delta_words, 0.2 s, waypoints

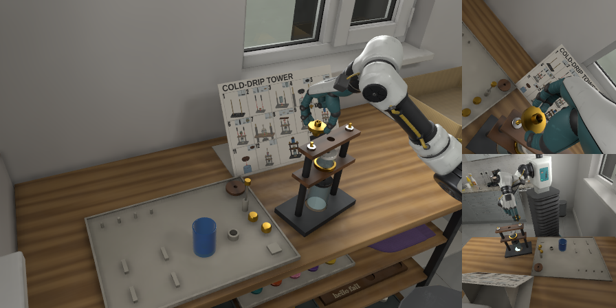R 225 503 810, 0 100 1, -69 0 73, 37, tips 15 20 124, 23 73 125, 6 72 125, -11 43 56, -22 42 51. Base. Camera 825, 2 60 80, 100 -4 0

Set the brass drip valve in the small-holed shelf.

R right 7 up 6 away 1 tipaway 0 close 14t501511498i499494499m500495499r500500500l500500500 B500500499
